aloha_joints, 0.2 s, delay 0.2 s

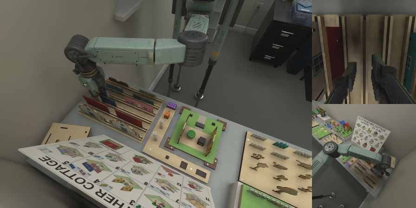R joints -16 103 91 85 77 90 22, 741 -258 63, 1 0 -100, -100 1 -1, 24. Torso joints 607. Base. Camera 1011 145 621, -50 -24 -83, -43 90 -1
[-0.282, 1.799, 1.594, 1.476, 1.351, 1.563, 0.391, 0.20, 0.607, 0.000, 0.000, 0.000]

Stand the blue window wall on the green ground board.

[-0.285, 1.799, 1.594, 1.481, 1.351, 1.562, 0.389, 0.00, 0.607, 0.000, 0.000, 0.000]
